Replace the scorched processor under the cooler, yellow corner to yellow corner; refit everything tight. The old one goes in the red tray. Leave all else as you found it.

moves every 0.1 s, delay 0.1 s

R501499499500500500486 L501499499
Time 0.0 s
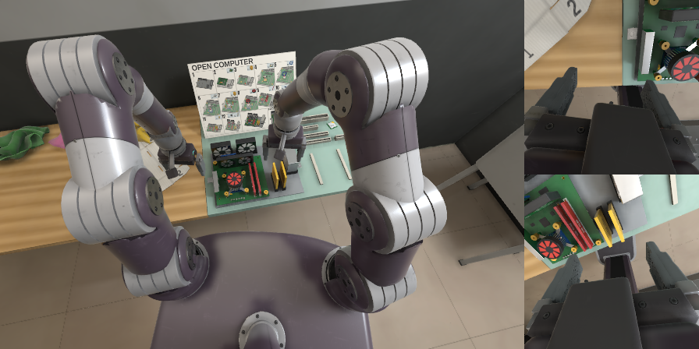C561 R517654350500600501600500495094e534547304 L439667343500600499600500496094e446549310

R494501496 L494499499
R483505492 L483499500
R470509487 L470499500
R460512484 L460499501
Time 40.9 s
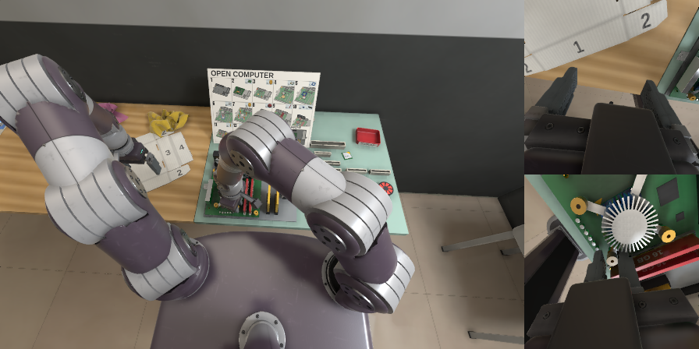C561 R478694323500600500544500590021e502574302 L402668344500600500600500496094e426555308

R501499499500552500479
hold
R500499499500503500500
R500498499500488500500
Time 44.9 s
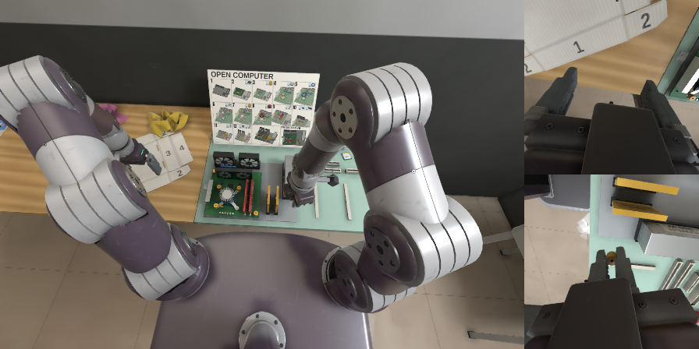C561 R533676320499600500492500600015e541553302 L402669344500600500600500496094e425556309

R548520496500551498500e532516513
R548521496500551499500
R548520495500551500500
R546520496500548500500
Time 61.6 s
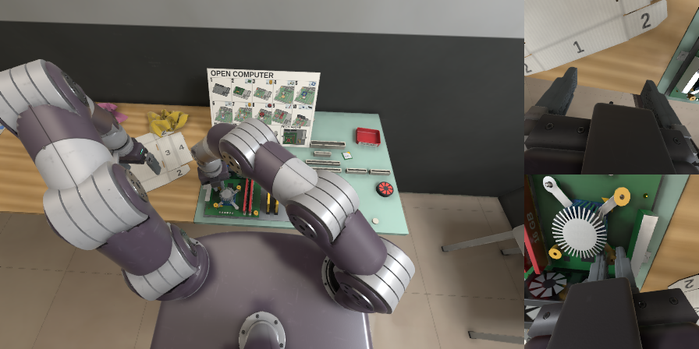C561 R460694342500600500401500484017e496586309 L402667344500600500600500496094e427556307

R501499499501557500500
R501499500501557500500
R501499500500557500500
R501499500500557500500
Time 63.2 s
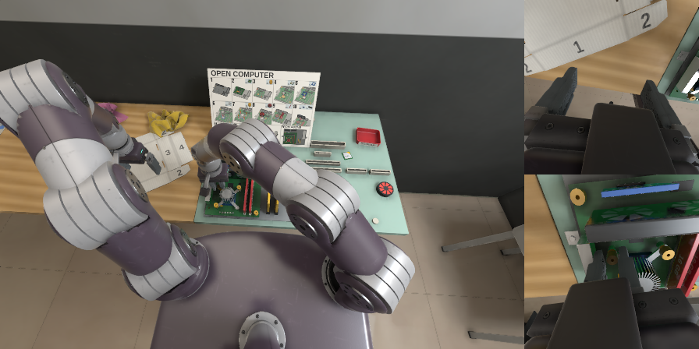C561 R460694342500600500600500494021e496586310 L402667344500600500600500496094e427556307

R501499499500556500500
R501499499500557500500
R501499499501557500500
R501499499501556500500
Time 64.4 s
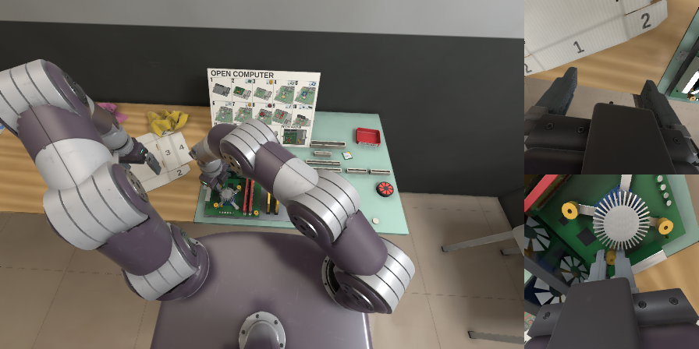C561 R460694342500600500465500406014e496586309 L402667344500600500600500496094e427556307

R501499498500445500500
R501499498500443500500
R501499498499443500500
R501499499499444500500
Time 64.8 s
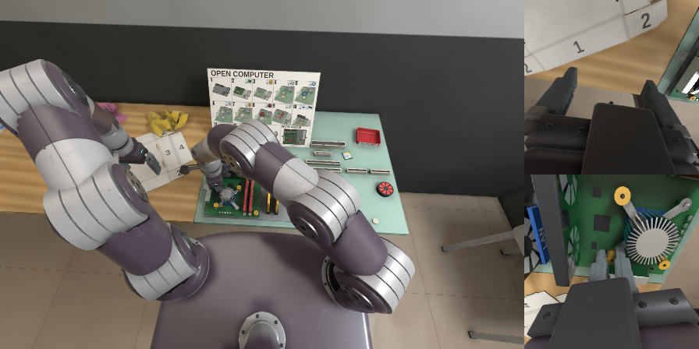C561 R460694342500600501546500411014e496586309 L402667344500600500600500496094e427556307

R501499499499444500500
R501499499499443500500
R501499499499443500500
R501499499499444500500
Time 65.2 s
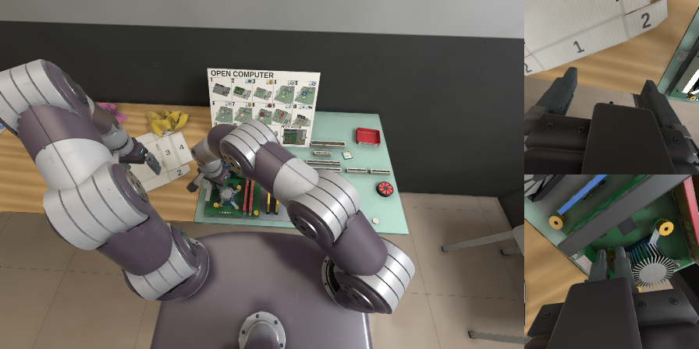C561 R460694342500600500597500475014e496586309 L402667344500600500600500496094e427556307

R501499499499444500500
R500499499500444500500
R500499499500443500500
R500499499500443500500
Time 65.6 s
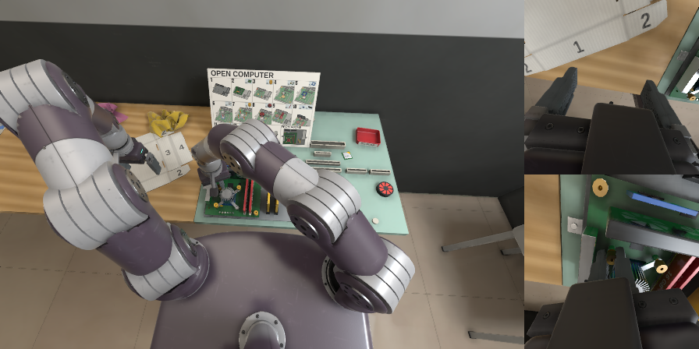C561 R460694342500600500589500545014e496586309 L402667344500600500600500496094e427556307

R500499499499443500500
R500499499499443500500
R500499499500444500500
R500499499500444501500
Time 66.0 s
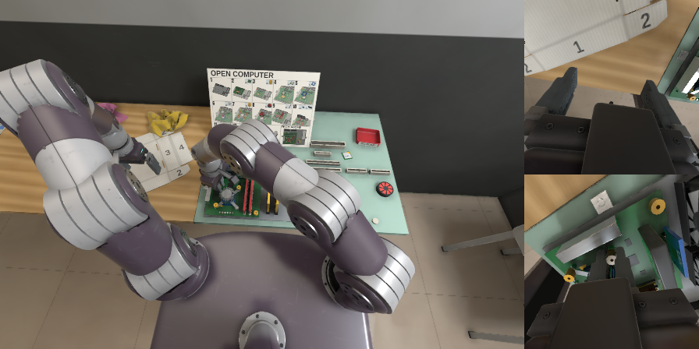C561 R460694342500600500525500597014e496587309 L402667344500600500600500496094e427556307

R500499498499444501500
R500500498499443500500
R500500498500443500500
R500500498500444500500
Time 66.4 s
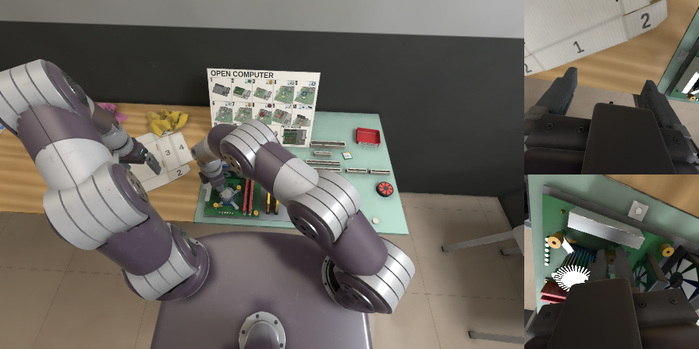C561 R460694342500600500437500577014e496586309 L402667344500600500600500496094e427556307

R500500498499444500500
R500500498499443500500
R500500498499443500500
R500500498499444500500
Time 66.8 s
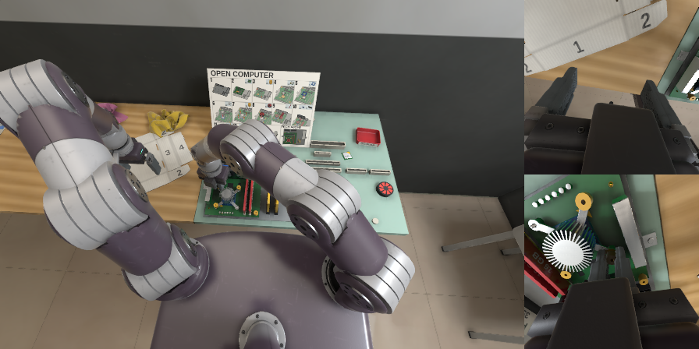C561 R460694343500600501400500505014e496587309 L402667344500600500600500496094e427556307

R500500498499444500500
R501500498499447500500
R501500498499466500500
hold
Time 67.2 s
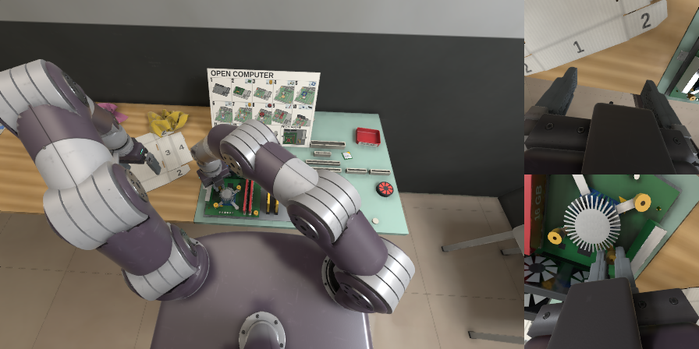C561 R460694343500600501420501440014e496587309 L402667344500600500600500496094e427556307

hold
hold
R501500498500505500510
R501500498500512500507
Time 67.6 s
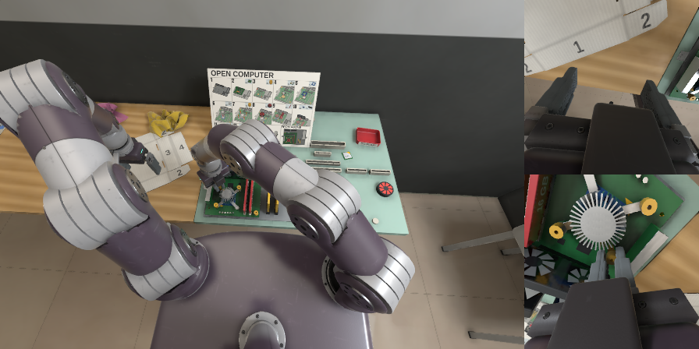C561 R460694343500600500421501439014e496587309 L402667344500600500600500496094e427556307

R501500498500530500500
R500499499500547500500
R501499499500555500500
R501499499501556500500
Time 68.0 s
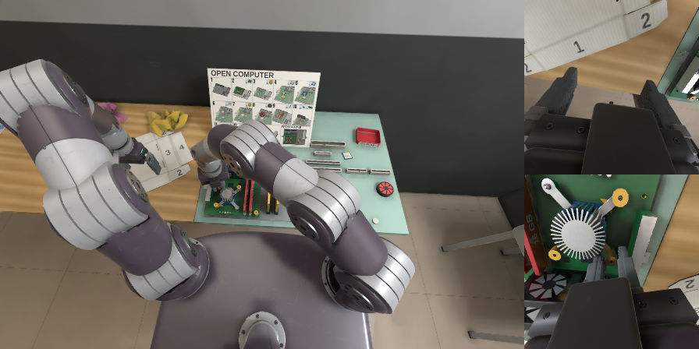C561 R460694342500600500400500496021e496587309 L402667344500600500600500496094e427556307

R501499499501556500500
R501498499500556500500
R501499499500557500500
R501499499501557500500
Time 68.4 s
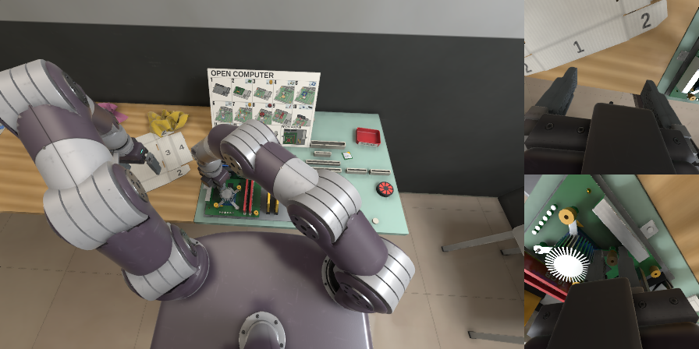C561 R460694342500600500430500571021e497587309 L402667344500600500600500496094e427556307

R501499499501556500500
R501499499500556500500
R501499499500557500500
R501499499500557500500
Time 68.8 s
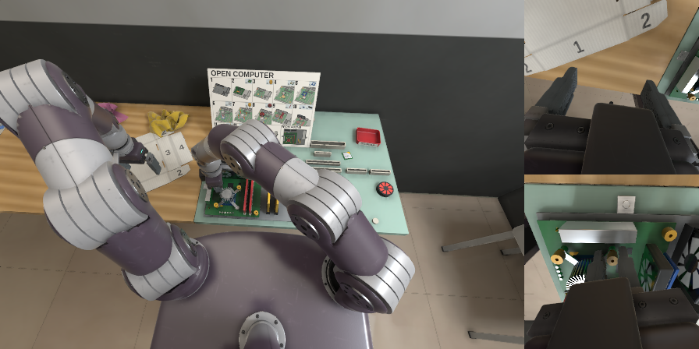C561 R460694342500600500506500600021e497587309 L402667344500600500600500496094e427556307

R500499499500556500500
R501499499500556500500
R501499499501556500500
R501499499501557500500
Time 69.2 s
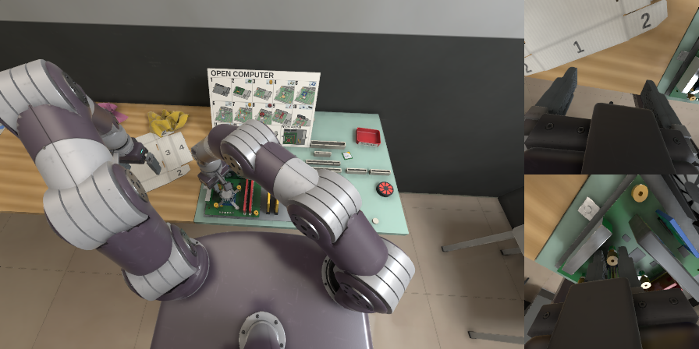C561 R460694342500600500571500570021e497587309 L402667344500600500600500496094e427556307

R501499499500557500500
R501499499500556500500
R501499499500556500500
R501499499500556500500
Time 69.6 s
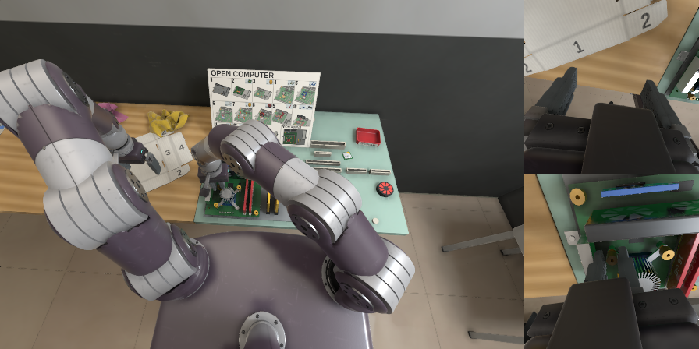C561 R460694342500600500600500494021e497587309 L402667344500600500600500496094e427556307

R501499499501557500500
R501499499501557500500
R500499499500556500500
R501499499500556500500
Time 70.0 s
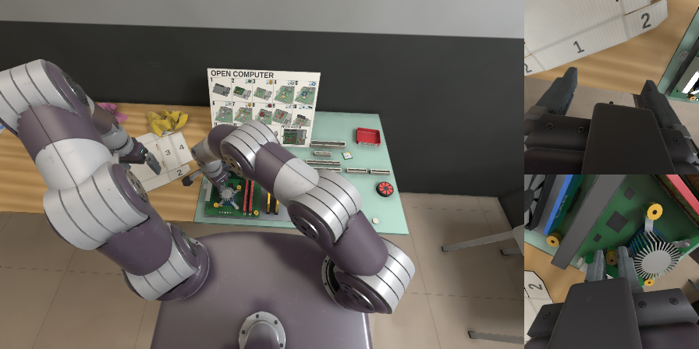C561 R460694342500600500554500416021e497587309 L402667344500600500600500496094e427556307

R501499499501557500500
R501499499501556500500
R501499499501556500500
R501499499500552500479
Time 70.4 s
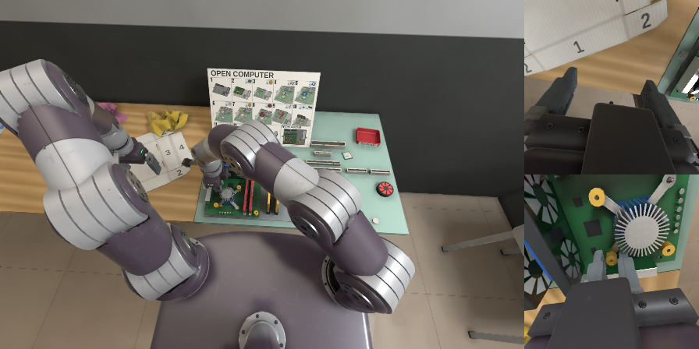C561 R460694342500600500484500401021e497587309 L402667344500600500600500496094e427556307

R501499499500529500500
R500499498500500500500
R500499498500472500500
R500499498500453500500
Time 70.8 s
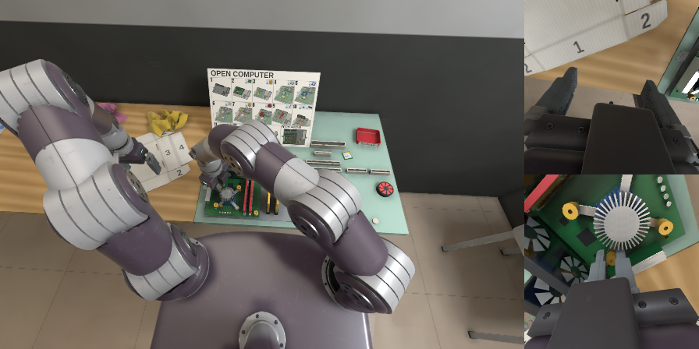C561 R460694342500600500465500406015e496587309 L402667344500600500600500496094e427556307

R500499498500445500500
R501499498500443500500
R501499498500442500500
R501499498499442500500
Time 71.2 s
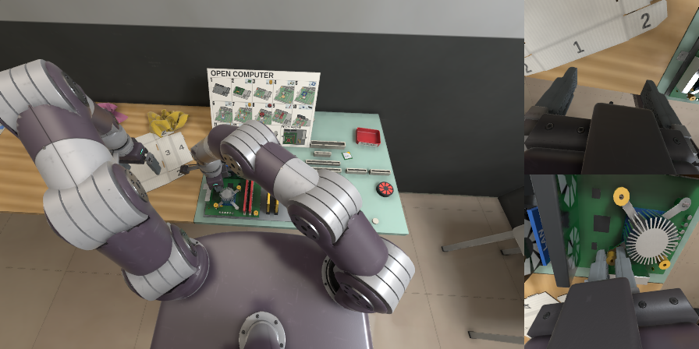C561 R460694342500600501535500406015e496587309 L402667344500600500600500496094e427556307

R500499498499442500500
R500499498499443500500
R500499498499443500500
R500499498499443500500
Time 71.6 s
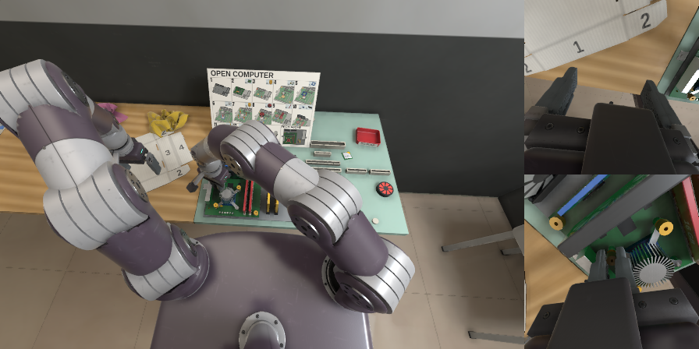C561 R460694342500600501593500464015e496587309 L402667344500600500600500496094e427556307

R500499498499443500500
R500499498499442500500
R500499498499443500500
R500499498499443500500
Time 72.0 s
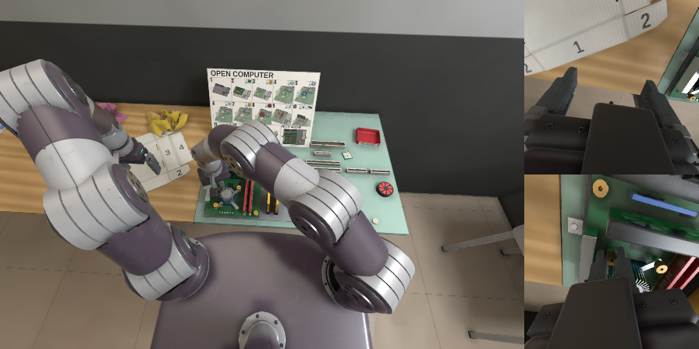C561 R460694342500600501584500554015e496587309 L402667344500600500600500496094e427556307

R500499498499443500500
R500499498499443500500
R500499498500443500500
R500499498500443500500
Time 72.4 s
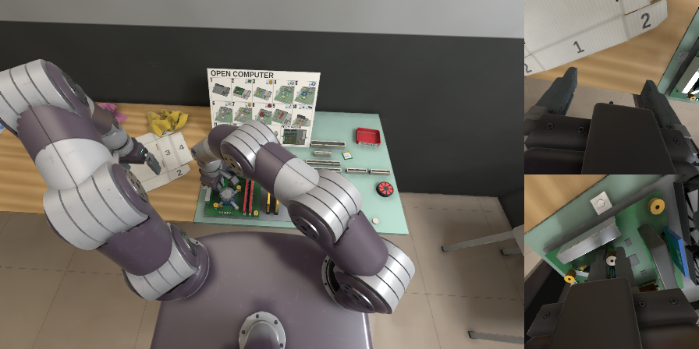C561 R460694342500600500516500599015e496587309 L402667344500600500600500496094e427556307

R500499498499442500500
R500500498499442500500
R500500498499443501500
R500500498499443501500
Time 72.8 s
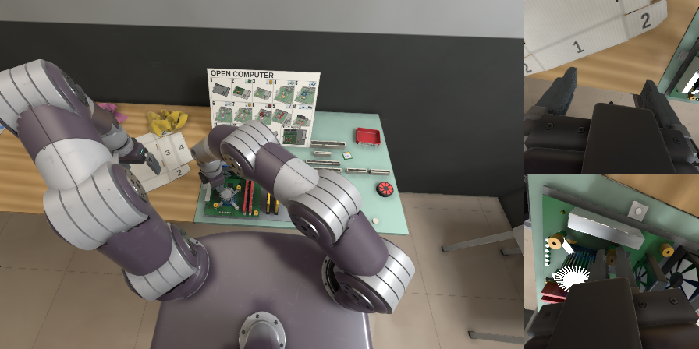C561 R460694342500600500446500584015e496587309 L402667344500600500600500496094e427556307

R500500498499443500500
R500500498500443500500
R500500498499443500500
R500500498499443500500
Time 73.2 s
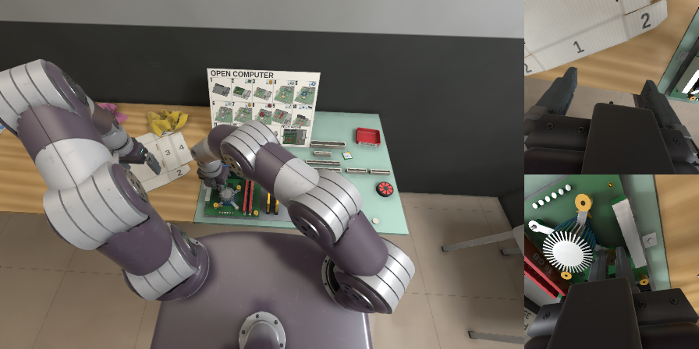C561 R460694342500600500400500506015e496587309 L402667344500600500600500496094e427556307

R500500498499443501500
R500500498499446501500
R500500498500466500500
R500500498500487500500
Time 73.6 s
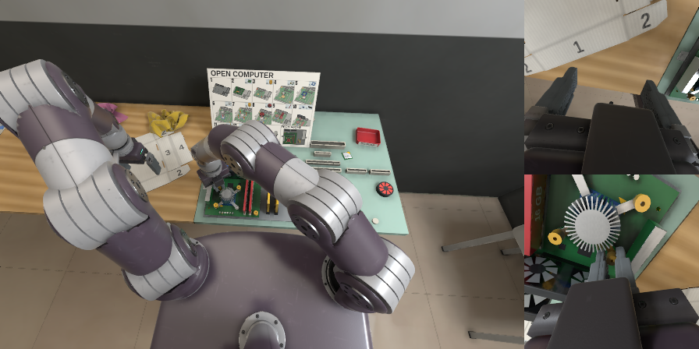C561 R460694342500600500420501440015e496587309 L402667344500600500600500496094e427556307

hold
hold
R500500498500505501510
R500500498500512500506
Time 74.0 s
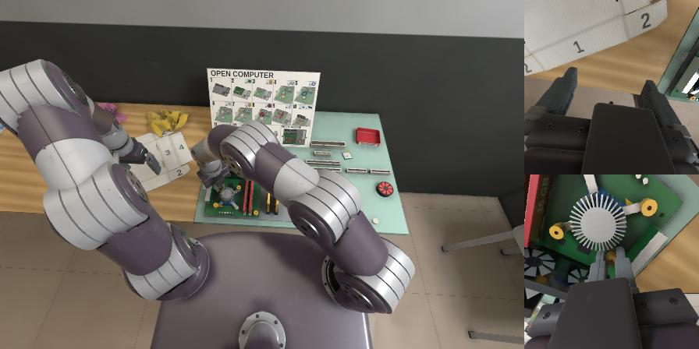C561 R460694342500600500421501439015e496587309 L402667344500600500600500496094e427556307

R501500499500529500500
R500499500500547500500
R501499500500555500500
R501499499500556500500
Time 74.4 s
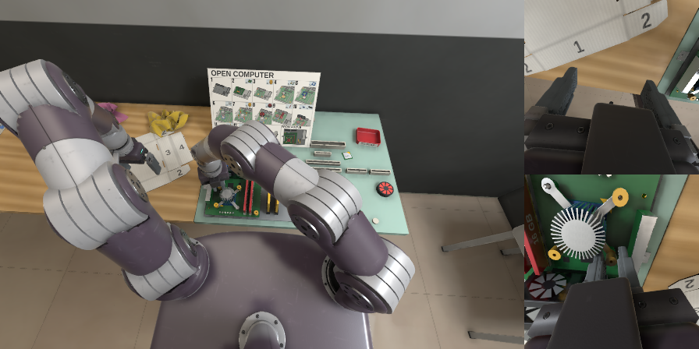C561 R460694342500600500400500496021e497587309 L402667344500600500600500496094e427556307

R501499499501557500500
R501499499501557500500
R501499498500556500500
R501499499500556500500
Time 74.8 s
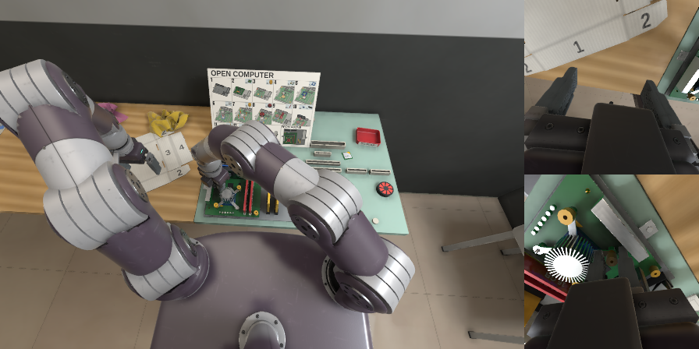C561 R460694342500600500423500564021e497587309 L402667344500600500600500496094e427556307

R501499499500556500500
R501499499501557500500
R501499499501557500500
R501499499500556500500
